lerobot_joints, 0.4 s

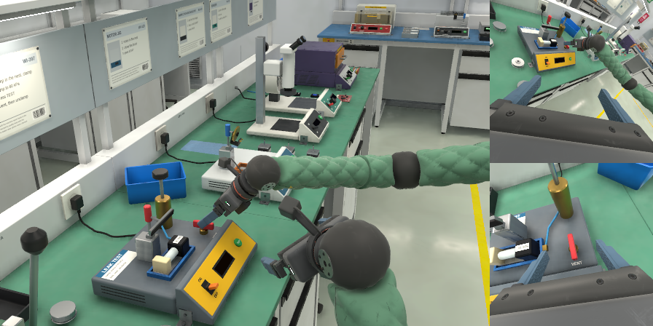R joints 67 4 -69 84 -152 76 53, 907 257 975, 67 23 -70, 32 -95 0, 90. L joints -2 44 51 140 -88 91 16, 480 490 1179, 73 -49 -48, -36 -87 34, 110. Torso joints 666. Camera 103 1077 1640, 58 -70 -41, -77 -63 -1
{"right_j1.pos": 67.0, "right_j2.pos": 4.2, "right_j3.pos": -69.2, "right_j4.pos": 83.6, "right_j5.pos": -151.9, "right_j6.pos": 76.2, "right_j7.pos": 52.9, "right_grip.pos": 82, "left_j1.pos": -1.5, "left_j2.pos": 43.8, "left_j3.pos": 50.5, "left_j4.pos": 139.7, "left_j5.pos": -87.9, "left_j6.pos": 91.1, "left_j7.pos": 16.2, "left_grip.pos": 100, "t1.pos": 666.2}

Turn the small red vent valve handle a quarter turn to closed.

{"right_j1.pos": 68.4, "right_j2.pos": 7.0, "right_j3.pos": -68.5, "right_j4.pos": 93.2, "right_j5.pos": -149.8, "right_j6.pos": 83.2, "right_j7.pos": 55.7, "right_grip.pos": 82, "left_j1.pos": -1.6, "left_j2.pos": 43.8, "left_j3.pos": 50.5, "left_j4.pos": 139.6, "left_j5.pos": -87.9, "left_j6.pos": 91.1, "left_j7.pos": 16.1, "left_grip.pos": 100, "t1.pos": 666.2}
